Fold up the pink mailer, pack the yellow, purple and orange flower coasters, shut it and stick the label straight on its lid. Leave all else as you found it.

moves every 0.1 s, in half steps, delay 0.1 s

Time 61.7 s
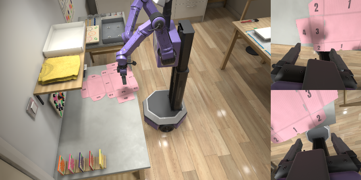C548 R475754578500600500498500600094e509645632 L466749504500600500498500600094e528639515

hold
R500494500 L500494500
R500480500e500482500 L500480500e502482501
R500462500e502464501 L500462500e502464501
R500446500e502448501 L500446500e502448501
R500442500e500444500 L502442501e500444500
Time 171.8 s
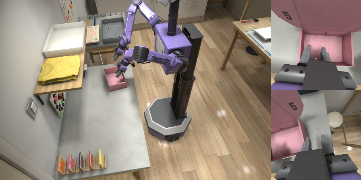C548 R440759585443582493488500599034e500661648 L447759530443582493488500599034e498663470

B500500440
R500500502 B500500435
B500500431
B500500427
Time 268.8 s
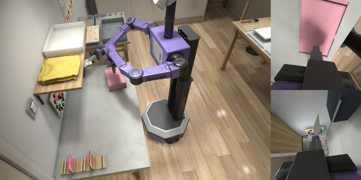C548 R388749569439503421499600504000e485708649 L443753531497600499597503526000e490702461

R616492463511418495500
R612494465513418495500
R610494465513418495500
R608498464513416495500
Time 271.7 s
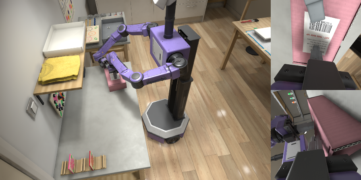C548 R436766550563518425491598516012e465712623 L443769531497600500596503526000e491711461

R486492517
R473488531 L500512500
R461484544 L500502500
R459480548500500500516 L497490506
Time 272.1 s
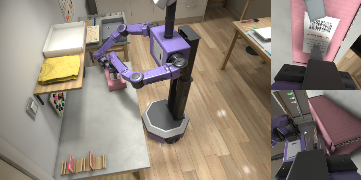C548 R434765552563519425491598517014e465711623 L443769531497600499597503526000e491711462

R464468561 L491488533e494494536
R471454573 L484490561e491496569
R475442586 L486504563
R477442586 L492520543
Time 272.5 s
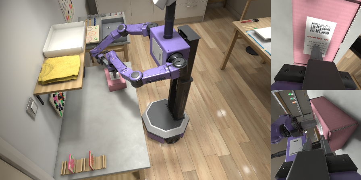C548 R428760561563519425491598517030e465710624 L442768535497600500597503526000e490710466

R484458563 L496522518
L498512502
L498500500
L497490506
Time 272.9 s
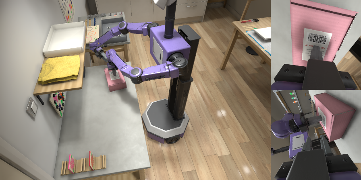C548 R425752573563519425491598517030e466707627 L441769540497600499597503526000e490711472

L491488533
L484490561e503496575
L486506561
L492520543
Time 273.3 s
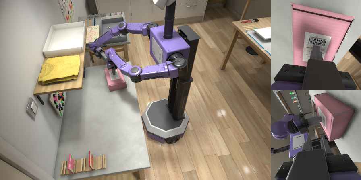C548 R425752573563519425491598517030e466708627 L439768544497600499597503526000e490709476

L494522518
R500500498 L498514504
hold
hold
